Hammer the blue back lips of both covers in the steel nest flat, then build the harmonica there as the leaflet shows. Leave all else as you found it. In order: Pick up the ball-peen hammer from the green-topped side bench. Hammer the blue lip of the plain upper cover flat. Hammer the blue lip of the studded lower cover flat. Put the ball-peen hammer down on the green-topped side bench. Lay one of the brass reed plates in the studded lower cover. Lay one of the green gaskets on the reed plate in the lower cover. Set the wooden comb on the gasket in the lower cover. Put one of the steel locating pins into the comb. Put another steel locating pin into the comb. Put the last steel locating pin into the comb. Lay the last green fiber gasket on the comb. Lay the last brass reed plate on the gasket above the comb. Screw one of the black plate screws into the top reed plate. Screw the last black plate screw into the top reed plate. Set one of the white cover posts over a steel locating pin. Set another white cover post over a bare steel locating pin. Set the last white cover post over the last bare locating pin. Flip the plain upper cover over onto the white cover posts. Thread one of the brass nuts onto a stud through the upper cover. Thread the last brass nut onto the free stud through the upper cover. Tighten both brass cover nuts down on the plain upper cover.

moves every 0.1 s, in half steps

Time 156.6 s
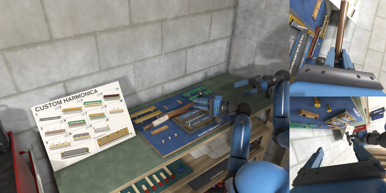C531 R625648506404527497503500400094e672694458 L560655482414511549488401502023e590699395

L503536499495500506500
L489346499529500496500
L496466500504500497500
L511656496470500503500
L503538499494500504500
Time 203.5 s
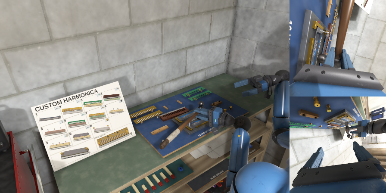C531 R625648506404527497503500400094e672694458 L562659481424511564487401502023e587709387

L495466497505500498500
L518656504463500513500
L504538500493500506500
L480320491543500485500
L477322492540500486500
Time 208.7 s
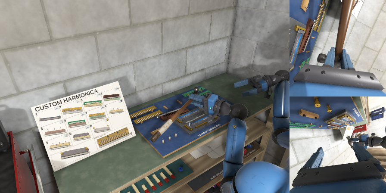C531 R625648506404527497503500400094e672694458 L554641479425506565482402488023e585702394

L505522498490496498500
L520638505462498506500
L530716507446500516500
L504540500491500505500
L481344493537500487500
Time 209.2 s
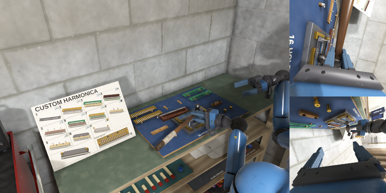C531 R625648506404527497503500400094e672694458 L558664479423515562487401508023e585709387

L494468499504500495500
L521656503460500514500
L506536501493500506500
L481346493535500486500
L492464498504500495500
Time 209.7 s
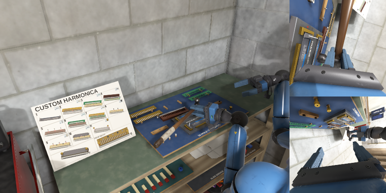C531 R625648506404527497503500400094e672694458 L556652479423513563482402499023e585704392

L521656503463500513500
L506536501493500506500
L481344493537500487500
L494466499506500496500
L521656503460500514500
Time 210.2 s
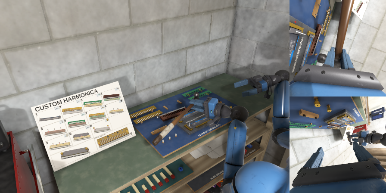C531 R625648506404527497503500400094e672694458 L555649479423513563482402497023e585705391

L505536498493500506500
L482344491537502487500
L494466499506500496500
L520656505463500513500
L506536501493500506500
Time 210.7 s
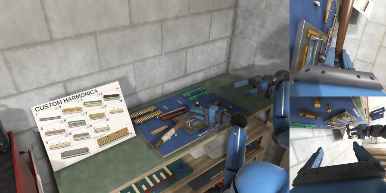C531 R625648506404527497503500400094e672694458 L558668480423517561487402512024e585710386

L482344491536500488500
L494468499506500496500
L521658503461500513500
L504536500493500506500
L481344493536500488500
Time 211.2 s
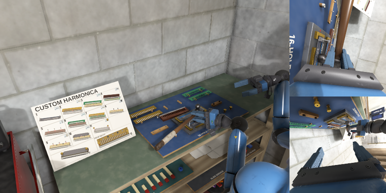C531 R625648506404527497503500400094e672694458 L558664479423516562486401508023e585709387

L494468499506500496500
L521658503463500513500
L506538501493500506500
L481344493535500486500
L492466498504500495500
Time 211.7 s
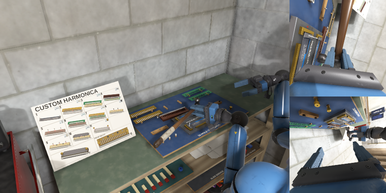C531 R625648506404527497503500400094e672694458 L556652479424513563482402499023e586704392

L521658503460500514500
L506536501493500506500
L477320492543500485500
L476324491540500486500
L493434492517500497500
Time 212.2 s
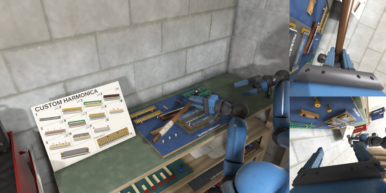C531 R625648506404527497503500400094e672694458 L555642479424511564479402492023e586700396

L499490497
hold
hold
hold
L501498498498500499500
L504522500492500498500
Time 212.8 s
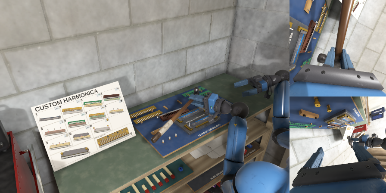C531 R625648506404527497503500400094e672694458 L554642478424510564480403491023e586700396

L519638507465500508500
L526716510448500517500
L504540502491500505500
L482344491535502486500
L495468497504500495500
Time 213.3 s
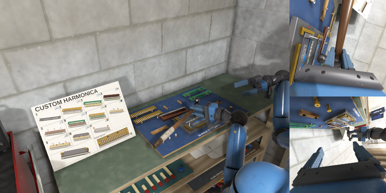C531 R625648506404527497503500400094e672694458 L556652479424515563480402500023e585704392

L521656503462500515500
L504534500495500506500
L481344493535500486500
L494466499504500495500
L520656505463500513500
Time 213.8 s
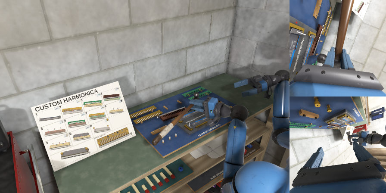C531 R625648506404527497503500400094e672694458 L556655479424518562481402505023e585704392

L504536500495500506500
L484344492537500487500
L496468498504500497500
L520656505460500514500
L504538500493500506500
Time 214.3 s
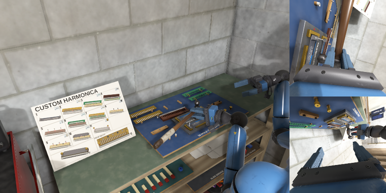C531 R625648506404527497503500400094e672694458 L558668480423520560486402514024e585709387

L482344491537500487500
L494466499506500496500
L520656505463500513500
L504538500493500506500
L482344491537500487500
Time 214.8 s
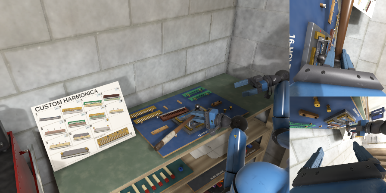C531 R625648506404527497503500400094e672694458 L558667480423518561486402512023e585708388

L495468497506500496500
L521658503460500514500
L504538500492500507500
L481344493537500487500
L494466499506500496500
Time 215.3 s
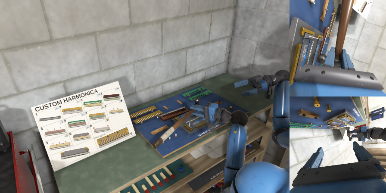C531 R625648506404527497503500400094e672694458 L557658479423516562483402505023e586704392

L521658503461500513500
L506538501493500506500
L482344491537502487500
L494468499506500496500
L520658505460500514500
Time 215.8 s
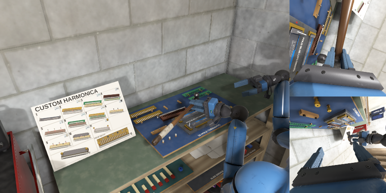C531 R625648506404527497503500400094e672694458 L556655479424518563480402504023e585705392

L506538501492500507500
L480320491543500485500
L476322491541500484500
L492432494
L499492497
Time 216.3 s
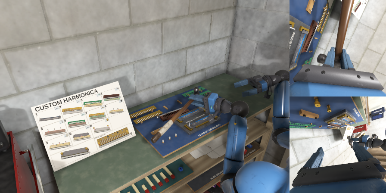C531 R625648506404527497503500400094e672694458 L555642478424513564477403492023e586699396

hold
hold
L501498498502500501500
hold
hold
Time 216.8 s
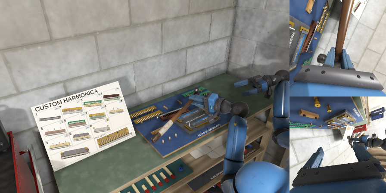C531 R625648506404527497503500400094e672694458 L554642478424512564478403492023e586700396

L501496498499498502500
L502520501495498502500
L519638507468498511500
L529718509449500520500
L504538500491500505500
